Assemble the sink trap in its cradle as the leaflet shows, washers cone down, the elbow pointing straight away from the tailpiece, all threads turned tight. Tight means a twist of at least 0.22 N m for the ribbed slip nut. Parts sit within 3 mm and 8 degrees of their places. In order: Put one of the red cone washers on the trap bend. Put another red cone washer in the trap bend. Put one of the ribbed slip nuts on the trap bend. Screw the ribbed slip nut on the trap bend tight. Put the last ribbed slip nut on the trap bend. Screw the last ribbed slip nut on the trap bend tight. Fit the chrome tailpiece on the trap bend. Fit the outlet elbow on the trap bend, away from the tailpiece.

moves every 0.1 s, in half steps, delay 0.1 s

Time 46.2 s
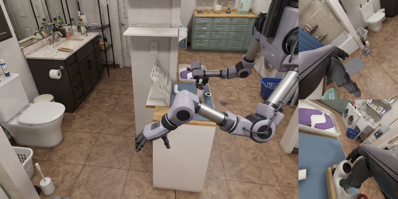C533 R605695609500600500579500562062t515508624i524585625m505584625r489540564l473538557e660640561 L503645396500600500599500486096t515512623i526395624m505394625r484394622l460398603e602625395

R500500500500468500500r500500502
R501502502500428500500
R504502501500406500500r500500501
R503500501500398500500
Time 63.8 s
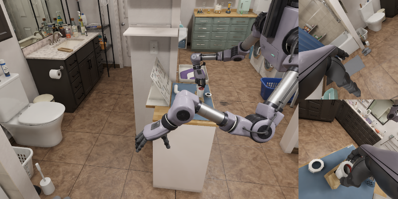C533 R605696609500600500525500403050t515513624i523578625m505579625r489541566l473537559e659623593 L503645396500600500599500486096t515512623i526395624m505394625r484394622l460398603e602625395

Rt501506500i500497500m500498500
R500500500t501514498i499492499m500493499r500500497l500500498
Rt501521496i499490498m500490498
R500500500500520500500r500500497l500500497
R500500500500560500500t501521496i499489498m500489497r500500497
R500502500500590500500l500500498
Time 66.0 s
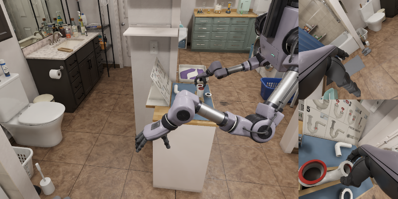C533 R604696610500600499447500585047t515515624i523576625m505578625r488543556l472540551e694631569 L503646396500600500599500486096t515512623i526395624m505394625r484394622l460398603e602625395

R499500498502604499500
R498500501499606498500
R500500500499602498500
R499500498499604498500
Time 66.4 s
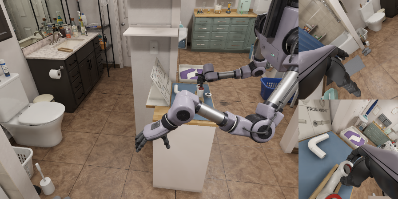C533 R605697610499600500512500599047t515515624i523576625m505578625r488543556l472540551e680639561 L503645396500600500599500486096t515512623i526395624m505394625r484394622l460398603e602625395

R499500498499604498500
R497500499499586498500t501512499i500494500m500494499
R497498499501544496500t500501500i500499500m500499500
Rt500499500i500501500m500501500
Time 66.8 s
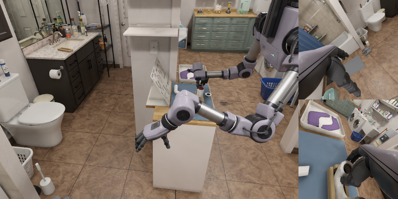C533 R605697610499600500575501566047t515515624i523576625m505579625r488543556l472540551e661640561 L503645396500600500599500486096t515512623i526395624m505394625r484394622l460398603e602625395

R499500498500502500500
Rt501500500i500501500m500501500
Rt500499500i500501500m500501500
Rt500496500i500504500m500504500
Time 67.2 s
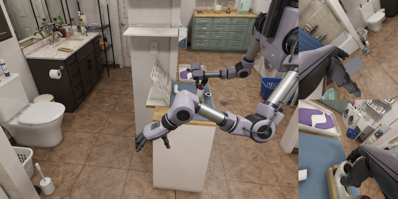C533 R605696610500600501578500562051t515513624i523578625m505580625r488543556l472540551e659640561 L503646396500600500599500486096t515512623i526395624m505394625r484394622l460398603e602625395

Rt500495500i501507500m500506500r500498504l500499504
Rm500504500r500499505l501498505
Ri500503500m500501500r500500506l501498506
R500500500500480500500r500499506l500499504
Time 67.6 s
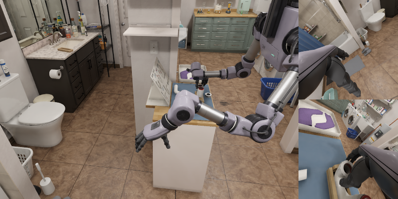C533 R605696610500600500578500562061t515509624i524584625m505586625r488541559l473539554e659640561 L503645396500600500599500486096t515512623i526395624m505394625r484394622l460398603e602625395

R500500500500440500500l500500503
R502502499500408500500r500499503l500500502
R502502499500398500500
R500500500500394500500r500500501
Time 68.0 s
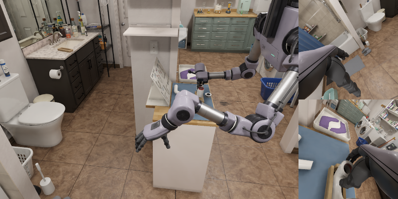C533 R604697610500600500549500587062t515508624i524585625m505585625r489540565l473538559e669641559 L503645396500600500599500486096t515512623i526395624m505394625r484394622l460398603e602625395

R500498500501396502500
R500498500499394503500
R500500500499398503500
R497498499499396503500
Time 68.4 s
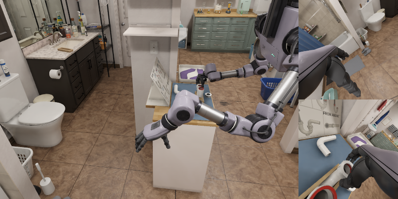C533 R604697610501600500472500596062t515508624i524585625m505585625r489540566l473538559e690635565 L503646396500600500599500486096t515512623i526395624m505394625r484394622l460398603e602625395

R499498498499394503500
R500498500499400503500
R500498500499406503500
R500498500498412501500
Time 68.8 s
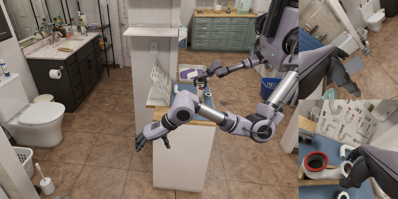C533 R604697609501600501412500548062t515508624i524585625m505585625r489540566l473538559e701621582 L503646396500600500599500486096t515512623i526395624m505394625r484394622l460398603e602625395

R501498502498422501500
R501498502498426501500
R500500500498428501500
R500498500497428499500
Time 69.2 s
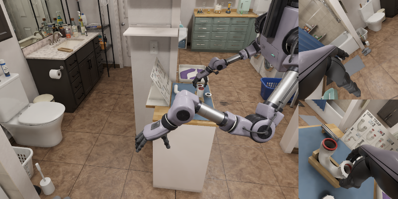C533 R605697609500600501401500488062t515508624i524585625m505585625r489540566l473538559e697608597 L503646396500600500599500486096t515512623i526395624m505394625r484394622l460398603e602625395

R500496500497426499500
R497496499498420501500
R497496499498408501500
R499498498497400499500
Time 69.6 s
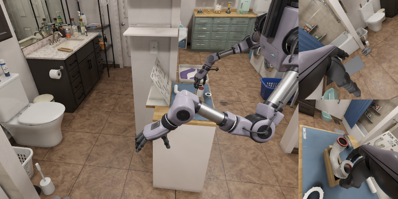C533 R605697610500600501423501437062t515508624i524585625m505585625r489540566l473538559e687606604 L503646396500600500599500486096t515512623i526395624m505394625r484394622l460398603e602625396

R499498498497398499500
R499498498499396498500
R499498498499394496500
R499498498499410496500
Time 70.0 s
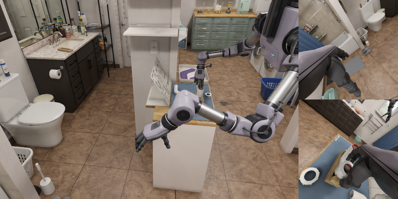C533 R605697610498600501489500401062t515508624i524585625m505585625r489540566l473538559e669618598 L503646396500600500599500486096t515512623i526395624m505394625r484394622l460398603e602625396

R497498499499452496500
hold
R500500500501498497500
hold
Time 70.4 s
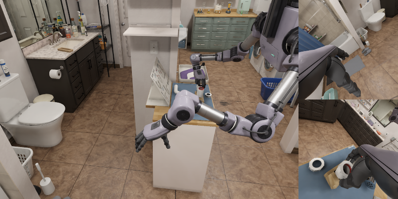C533 R605697609500600499529499404062t515508624i524585625m505585625r489540566l473538559e658623592 L503646396500600500599500486096t515512623i526395624m505394625r484394622l460398603e602625395

hold
Rt500503500i500497500m500497500
Rt500506500i499494500m500494500
Rt500510500i499491500m500491500
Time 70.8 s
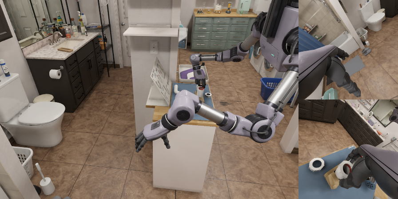C533 R605697609500600500530500405061t515509624i524584625m505585625r489540566l473538559e658624592 L503646396500600500599500486096t515512623i526395624m505394625r484394622l460398603e602625395

Rt500510500i500495500m500495500
Rt500498500i500500499m500495500
Rt501507499i500496499m500496499
R500500500t501519497i499490499m500491497r500500497l500500498
Rt502531493i499486498m500488496
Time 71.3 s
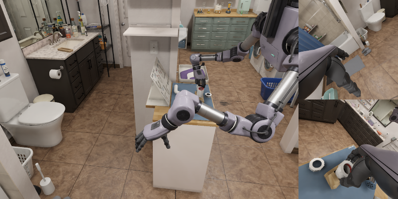C533 R605697609500600500530500405050t515513624i523579625m505577626r489540566l473538559e658624592 L503645396500600500599500486096t515512623i526395624m505394625r484394622l460398603e602625395

R500500500500516500500i499487498m500487496r500500497l500500497
R500500500500554500500t502529493i499486498m500484496r500500497
R502502499501584502500l500500498
R502502499501594502500r500500497l500500498
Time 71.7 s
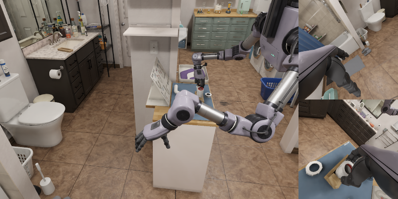C533 R605697609501600500504500400045t514516624i523576625m505577625r489540561l473538556e662621594 L503645396500600500599500486096t515512623i526395624m505394625r484394622l460398603e602625395

R500500500500598500500t503527494i499488498r500501497l500500498
R498500501501596502500t503525495i499489498m500486496l500501498
R500500500501596502500t503524495i499490498r500501497l500501498
R503500501501590502500t502522496m500487497r500501498l500501498
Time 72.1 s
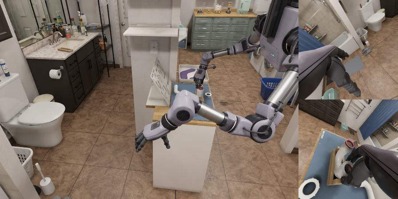C533 R605697609501600501436501423045t514516624i523575625m505577625r488541558l473538553e680611602 L503645396500600500599500486096t515512623i526395624m505394625r484394622l460398603e602625395

R501502502501586502500t502521496i499491499m500488497l500501498
R501500502501578502500r500501499
R501500502501574502500l500501499
R500500500501572502500
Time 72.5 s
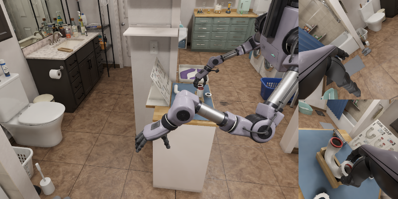C533 R604697609501600499402501482045t515516624i523576626m505577625r488543556l472540551e695607599 L503645396500600500599500486096t515512623i526395624m505394625r484394622l460398603e602625395

R500500500503572501500t501522496i499489498m500486497
R501500502503574501500
R501502502503582501500
R501502502502592499500
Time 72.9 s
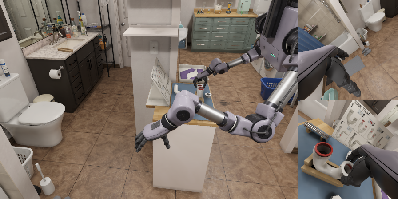C533 R604697609500600499405500531045t515516624i523576625m505577626r488543556l472540551e700615589 L503645396500600500599500486096t515512623i526395624m505394625r484394622l460398603e602625395

R501502502502596499500
R501502502502596499500
R502500499502580499500
R502500499501558497500
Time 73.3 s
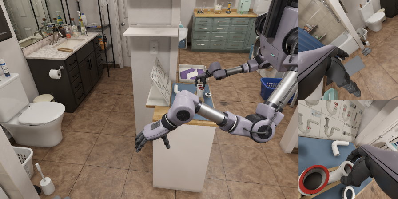C533 R604697610499600499447500585045t514516624i523575625m505577626r488543556l472540551e697628572 L503645396500600500599500486096t515512623i526395624m505394625r484394622l460398603e602625395

R502500499501546497500
R500500500501542497500
R500500500499542498500
R500500500500542500500
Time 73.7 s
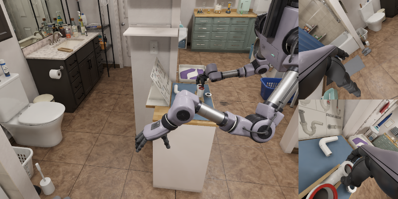C533 R604697610500600500480500598045t514516624i523575625m505577626r488543556l472540551e689635564 L503645396500600500599500486096t515512623i526395624m505394625r484394622l460398603e602625395

R500500500500540500500
R502500499499542498500
R502500499499542498500t504521496i499491498m500487496
R502502499499542498500
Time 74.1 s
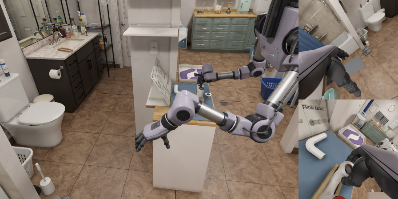C533 R604697610499600500512500599045t512516624i523575625m505577626r488543556l472540551e681639560 L503645396500600500599500486096t515512623i526395624m505394625r484394622l460398603e602625395

R504502499499542498500
R504500499499542498500t508522496m500486496
R506502498499532498500
Rt510523496m500485496
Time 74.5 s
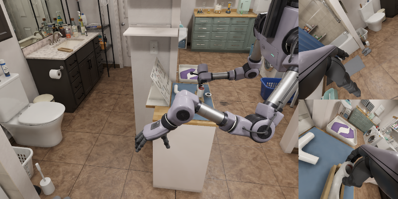C533 R603697610499600501539500592045t512516624i523574625m505578626r488543556l472540551e672640559 L502645396500600500599500486096t515512623i526395624m505394625r484394622l460398603e602625395

hold
hold
Rt505515498i500495500m500490498
Rt501503500i500499500m500498500
Rt500499500i500500499m500501500
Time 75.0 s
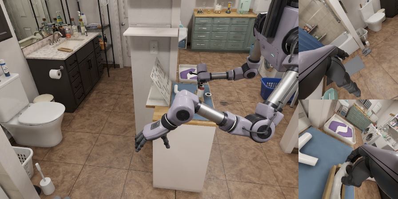C533 R603697610500600501542500591045t513516624i523574625m505578626r488543556l472540551e670641559 L502645396500600500599500486096t515512623i526395624m505394625r484394622l460398603e602625395

Ri500499500
Rt499501500i500499500m500502500
Rt499500500i500499500
Rt499498500i500502500m500504500
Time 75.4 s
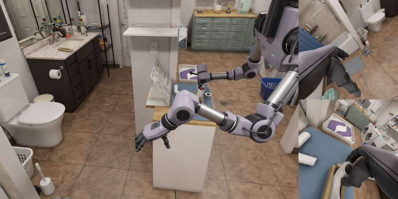C533 R604697610500600500543500590051t513513624i523577625m505579626r488543556l472540551e670641559 L503645396500600500599500486096t515512623i526395624m505394625r484394622l460398603e602625395

Rt501494500i501507500m500507500r500499504l500499503
Rt502494500i501509500m500505500r500498506l501498505
Rt502497500i501506500r500497507l501498506
Ri500502500r500499505l500499505
Ri500499500r500500504
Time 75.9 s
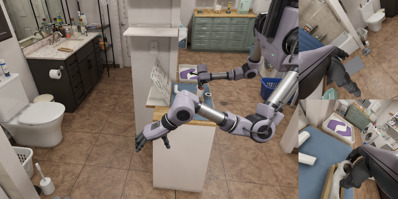C533 R605697610500600500543500590063t514507625i524586625m505585626r489540562l473538556e671641559 L503645396500600500599500486096t515512623i526395624m505394625r484394622l460398603e602625395

R500496500t500501500l500500502
R500488500r500500502
R503478501t500498500i500503500m500503500
R507466502500496500500t500496500i500505500m500505500
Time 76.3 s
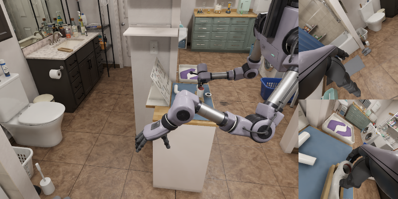C533 R605696610500600500543500590062t515508624i524585625m505585626r489540565l473538559e671641559 L503645396500600500599500486096t515512623i526395624m505394625r484394622l460398603e602625395

R515460506500490500500
R528464510500482500500
R539472510500474500500
R546484512500470500500
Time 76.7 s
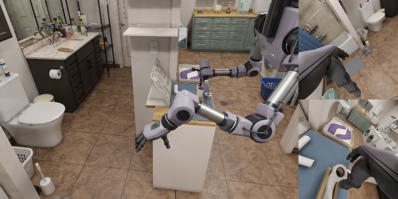C533 R609687611500600501534499594070t515505624i524590625m505590626r489540566l473538559e682636566 L503645396500600500599500486096t515512623i526395624m505394625r484394622l460398603e602625395

R544498513500468500500
R540510512498466501500
R537518509498464501500
R534528508500466500500
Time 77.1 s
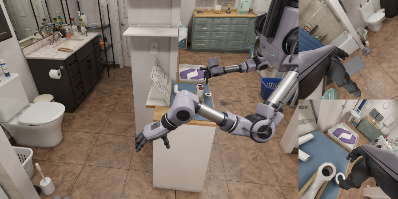C533 R618687614500600500512500599070t515505624i524590625m505590626r489540566l473538559e695629572 L503645396500600500599500486096t515512623i526395624m505394625r484394622l460398603e602625395

R532538507500466500500
R525548507500466500500
R521554506501466502500
R516560503499468503500
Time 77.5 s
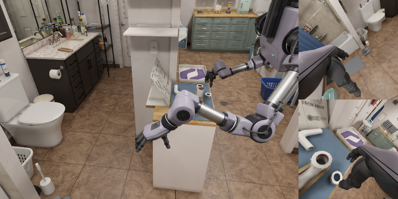C533 R624695615501600500485500599070t515505624i524590625m505590626r489540566l473538559e705622575 L503646396500600500599500486096t515512623i526395624m505394625r484394622l460398603e602625395

R509558503498472501500
R504546501500480500500
R502530499501488502500
hold
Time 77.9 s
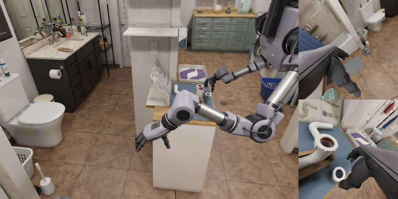C533 R627707616501600500465500594070t515505624i524590625m505590626r489540566l473538559e706623572 L503645396500600500599500486096t515512623i526395624m505394625r484394622l460398603e602625395

R501504502
hold
R500500500
R500502500
